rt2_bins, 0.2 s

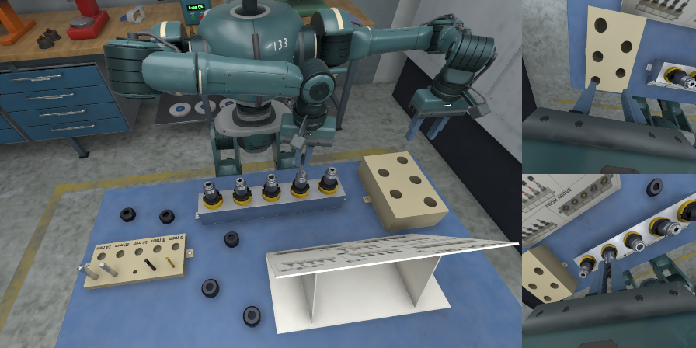R 354 78 233, 0 -1 -100, -27 -96 1, 9. L 316 397 237, 0 0 -100, -8 -100 0, 46. Base. Camera 760 -64 690, -64 6 -77, 13 99 -3

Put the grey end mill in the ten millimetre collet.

0 118 162 130 128 128 128 255 128 128 128 128 128 128 149 128 128 128
